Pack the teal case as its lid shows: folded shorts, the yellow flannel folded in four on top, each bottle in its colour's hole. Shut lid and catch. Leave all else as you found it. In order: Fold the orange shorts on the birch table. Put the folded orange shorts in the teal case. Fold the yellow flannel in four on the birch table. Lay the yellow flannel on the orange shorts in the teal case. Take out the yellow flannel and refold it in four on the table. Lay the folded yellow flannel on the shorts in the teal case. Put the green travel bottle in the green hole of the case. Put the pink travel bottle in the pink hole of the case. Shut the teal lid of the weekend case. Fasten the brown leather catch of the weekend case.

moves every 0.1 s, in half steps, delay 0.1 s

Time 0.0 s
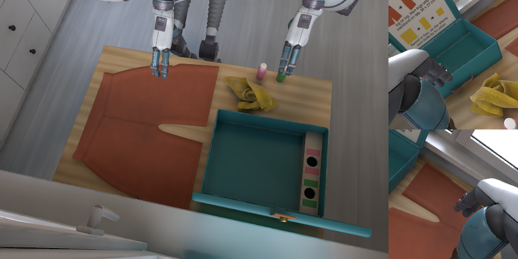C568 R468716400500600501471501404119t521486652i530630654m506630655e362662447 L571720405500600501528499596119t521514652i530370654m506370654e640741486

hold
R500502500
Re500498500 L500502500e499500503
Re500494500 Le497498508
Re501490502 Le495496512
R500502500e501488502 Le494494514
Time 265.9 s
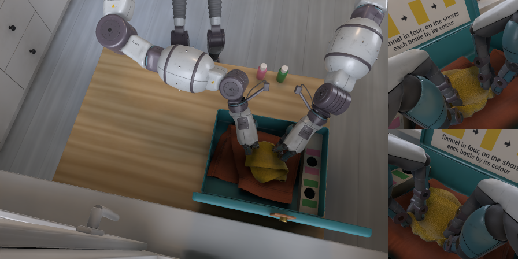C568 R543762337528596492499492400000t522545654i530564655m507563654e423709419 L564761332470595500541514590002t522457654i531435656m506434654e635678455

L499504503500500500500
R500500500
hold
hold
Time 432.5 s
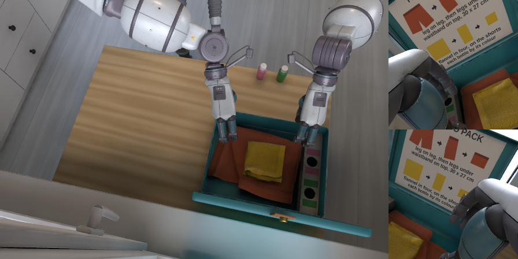C568 R518719338521595479492480402056t521520653i530596655m506597655e407637415 L574724338495599488511512599054t521479653i530404655m506405655e639690465

R428486553504500507500t500496500i500504500m500503500e434472529 L504498574505494497500t500504500i500496500m500496500
R428488553504500507500t500499500i500501500m500501500e437476530 L503498572507494496500t500501500i500499500m500499500
R428492553504502507500t500497500i500503500m500502500e438476532 L503500571507494496500t500504500i500496500m500496500
R427494551504502507500e439478534 L503500571505494497500t500501500i500499500m500499500
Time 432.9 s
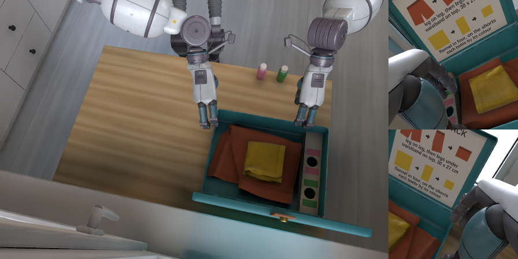C568 R504716349517596479492481402062t521517653i530599655m506599655e394631421 L575723353498600491507509599060t521482653i530401655m506402655e646688475

R426496549505502506500e435486536 L503500568505494497500t500504500i500496500m500496500
R426498549504502507500m500501500e436486537 L503502568506494499500t500501500i500499500m500499500
R425500550504502507500e437488539 L502504566506496499500t500505500i500496500m500496500
R425502550502502508500e440490540 L504504565504496500500t500502500i500499500m500499500
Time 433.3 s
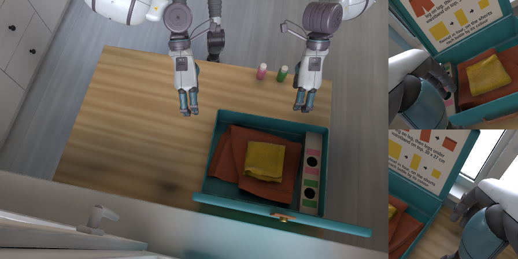C568 R489715359513597481491482402065t521516653i530601655m506600655e381628428 L575723367499600494502506600066t521485653i530399655m506399654e651685484

R425500547502502508500e441492542 L502506562504496500500t500504500i500497500m500497500
R425502547502504508500e443492543 L502510562504496500500t500501500i500499500m500499500
R424500546502504508500e442494545 L503512559504496500500t500502500i500498500m500497500
R424502546504504507500e443498547 L503512559504496500500m500498500
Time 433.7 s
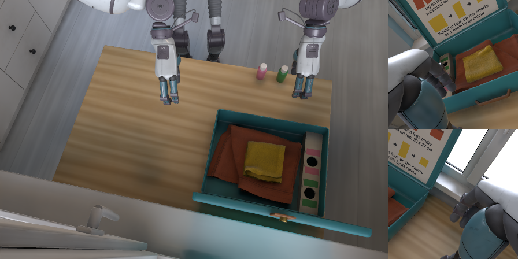C568 R473714369507598481490482402065t521516653i530601655m506601655e368627437 L576725380500600496500504600071t521488653i530396655m505396654e655681493

R424502546504502507500e443496552 L501514558504496500500t500502500i500498500
R423502546502502508500e437520553 L500518556504496500500
R422502545502504508500e429540554 L501518554504496500500
R424502541502504508500e436534555 L499518550504496500500
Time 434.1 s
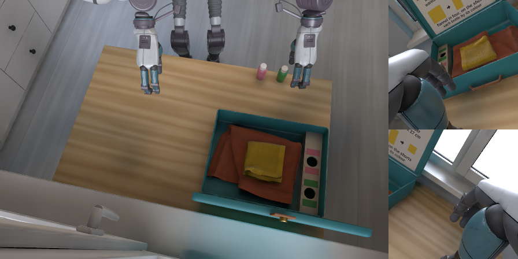C568 R457715378502598482490482402065t521516653i530601655m506601655e356627447 L576728392500600498497502600074t521489653i530394655m505395654e657677501

R438502532501502506500 L499516541
R456500525501502506500 L499514530503498501500
R477500512 L503506514
L502502504
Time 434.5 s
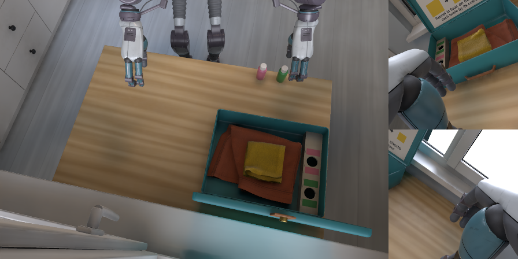C568 R445715385498598482488482402065t521516653i530601655m506601655e345633458 L576730400500600500495500600075t521490653i530394655m505395654e659675507

hold
hold
L498506510499502498500t500499500i500501500m500501500
L498512523500504496500t501496500i500502500
